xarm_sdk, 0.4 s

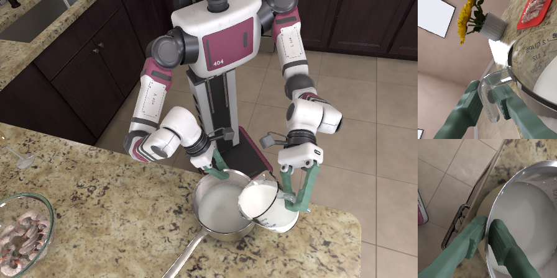R 455 -213 83, 36 31 -88, 83 -54 15, 2. L 658 -142 216, 77 -62 -17, -52 -45 -73, 5. Camera 788 -326 739, -57 16 -81, 43 89 -13
right.set_servo_cartesian([455.0, -213.1, 83.2, 170.5, -26.6, 61.1])
right.set_gripper_position(18)
left.set_servo_cartesian([658.1, -141.8, 216.4, -103.4, -41.7, -119.8])
left.set_gripper_position(45)

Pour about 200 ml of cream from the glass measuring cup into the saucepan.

right.set_servo_cartesian([453.1, -212.4, 85.3, 170.1, -26.7, 61.4])
right.set_gripper_position(3)
left.set_servo_cartesian([654.1, -142.7, 220.7, -102.5, -41.4, -120.5])
left.set_gripper_position(1)
